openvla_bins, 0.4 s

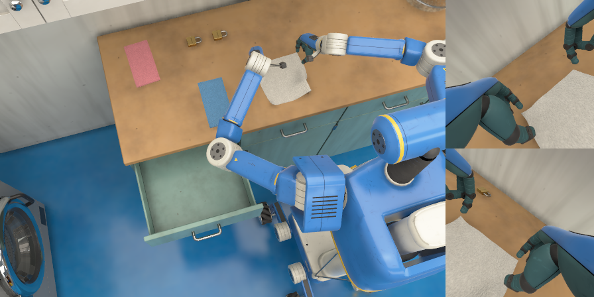R 305 -364 1617, -16 40 90, -35 -88 33, 24, tips 15 20 124, 15 74 125, 6 44 74. L 144 -319 1601, 18 31 93, 21 91 -35, 24, tips 15 -20 124, 15 -74 125, 6 -44 74. Base. Camera 2302, 0 -34 -94

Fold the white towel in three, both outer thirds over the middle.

126 127 135 128 127 125 63 128 128 128 128 128 128 128 128 128 129 130 135 128 128 126 65 128 128 128 128 128 128 128 128 128 128 128 128
